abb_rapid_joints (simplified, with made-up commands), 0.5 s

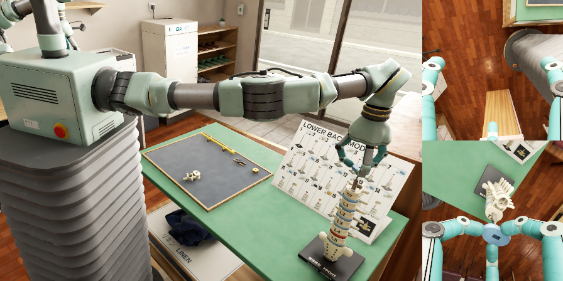R joints 48 107 -53 49 138 -116 103, 131 -817 348, -2 -1 -100, -45 -89 2, 27, tips 0 -22 132, 19 10 133, -19 10 133. L joints 112 61 -75 122 -119 146 -79, 344 293 454, 0 0 -100, 0 -100 0, 142, tips 0 82 147, 71 -41 147, -71 -41 147. Torso joints 445. Base. Camera -592 -663 778, 82 28 -49, 34 -94 3
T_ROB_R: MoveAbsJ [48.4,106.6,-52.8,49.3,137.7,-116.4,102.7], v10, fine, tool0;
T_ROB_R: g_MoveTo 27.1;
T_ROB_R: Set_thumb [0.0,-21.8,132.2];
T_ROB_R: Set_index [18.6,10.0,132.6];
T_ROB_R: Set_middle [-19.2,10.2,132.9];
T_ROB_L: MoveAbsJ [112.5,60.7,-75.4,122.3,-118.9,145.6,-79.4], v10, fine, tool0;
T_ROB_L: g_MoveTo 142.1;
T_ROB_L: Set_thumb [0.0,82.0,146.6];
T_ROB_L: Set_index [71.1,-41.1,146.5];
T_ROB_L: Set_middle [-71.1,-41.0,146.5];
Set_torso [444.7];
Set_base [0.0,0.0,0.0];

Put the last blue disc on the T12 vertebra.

T_ROB_R: MoveAbsJ [49.8,106.3,-56.1,49.6,137.4,-114.2,100.9], v30, fine, tool0;
T_ROB_R: g_MoveTo 11.8;
T_ROB_R: Set_thumb [0.0,-19.1,131.0];
T_ROB_R: Set_index [6.6,7.7,126.4];
T_ROB_R: Set_middle [-6.8,6.3,125.0];
Set_base [0.0,-0.1,0.0];
